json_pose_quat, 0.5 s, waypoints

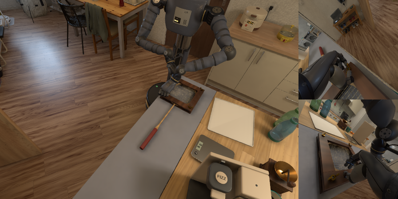R 438 147 52, 23 25 -94, 64 69 34, 14, tips 15 33 123, 24 62 125, 6 62 126, -10 40 66, -21 39 60. L 592 123 35, -1 1 -100, -90 43 1, 7, tips 19 -32 107, 18 -63 108, 6 -44 74, -10 -40 66, -22 -39 59. Base. Camera 1412 364 967, -59 -26 -76, -47 88 7
{"right": {"position": [0.438, 0.147, 0.052], "rotation": [0.064, 0.360, 0.916, 0.163], "gripper": 0.014, "thumb": [0.015, 0.033, 0.123], "index": [0.024, 0.062, 0.125], "middle": [0.006, 0.062, 0.126], "ring": [-0.010, 0.040, 0.066], "little": [-0.021, 0.039, 0.060]}, "left": {"position": [0.592, 0.123, 0.035], "rotation": [0.001, -0.535, 0.845, 0.006], "gripper": 0.007, "thumb": [0.019, -0.032, 0.107], "index": [0.018, -0.063, 0.108], "middle": [0.006, -0.044, 0.074], "ring": [-0.010, -0.040, 0.066], "little": [-0.022, -0.039, 0.059]}, "base": [0.000, 0.000, 0.000]}

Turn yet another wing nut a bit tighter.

{"right": {"position": [0.436, 0.144, 0.038], "rotation": [0.061, 0.361, 0.918, 0.155], "gripper": 0.041, "thumb": [0.016, 0.007, 0.127], "index": [0.024, 0.062, 0.126], "little": [-0.022, 0.039, 0.059]}, "left": {"position": [0.594, 0.121, 0.034], "rotation": [0.000, -0.301, 0.953, 0.005], "gripper": 0.004, "thumb": [0.015, -0.032, 0.106], "index": [0.018, -0.059, 0.108], "middle": [0.006, -0.044, 0.075], "ring": [-0.010, -0.040, 0.067], "little": [-0.021, -0.038, 0.060]}}
